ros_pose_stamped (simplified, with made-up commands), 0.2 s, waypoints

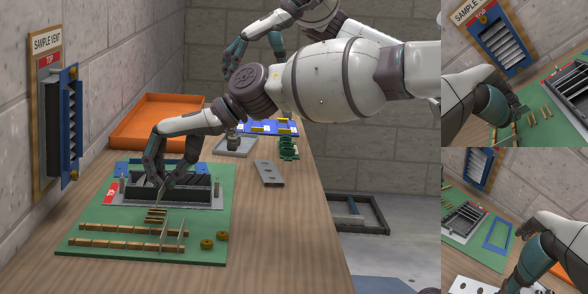R 700 -17 258, 0 0 -100, 100 0 0, 119, tips 21 -14 152, 30 130 154, 6 130 155. L 881 366 103, 24 2 -97, -97 0 -24, 0, tips 21 -49 153, 30 -65 155, 5 -68 154. Base. Camera 757 1595 512, 2 -96 -26, -100 -3 5
right_pose: {position: {x: 0.6998, y: -0.0172, z: 0.2584}, orientation: {x: -0.707, y: -0.707, z: 0.000, w: 0.000}}
right_gripper: {position: 0.1190}
right_thumb: {thumb_x: 0.0213, thumb_y: -0.0135, thumb_z: 0.1519}
right_index: {index_x: 0.0300, index_y: 0.1296, index_z: 0.1536}
right_middle: {middle_x: 0.0057, middle_y: 0.1303, middle_z: 0.1545}
left_pose: {position: {x: 0.8810, y: 0.3657, z: 0.1034}, orientation: {x: -0.702, y: 0.702, z: -0.077, w: 0.094}}
left_gripper: {position: 0.0000}
left_thumb: {thumb_x: 0.0213, thumb_y: -0.0485, thumb_z: 0.1529}
left_index: {index_x: 0.0299, index_y: -0.0653, index_z: 0.1550}
left_middle: {middle_x: 0.0055, middle_y: -0.0675, middle_z: 0.1544}
base: {forward: 0.0000, left: 0.0000, turn_left: 0.000}

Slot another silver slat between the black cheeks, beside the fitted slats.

right_pose: {position: {x: 0.7002, y: -0.0166, z: 0.2584}, orientation: {x: -0.707, y: -0.707, z: 0.000, w: 0.000}}
left_pose: {position: {x: 0.8663, y: 0.3138, z: 0.1032}, orientation: {x: -0.700, y: 0.688, z: -0.118, w: 0.149}}
left_thumb: {thumb_x: 0.0225, thumb_y: -0.0590, thumb_z: 0.1497}
left_index: {index_x: 0.0294, index_y: -0.0571, index_z: 0.1519}
left_middle: {middle_x: 0.0057, middle_y: -0.0643, middle_z: 0.1531}
base: {forward: 0.0001, left: 0.0001, turn_left: 0.000}
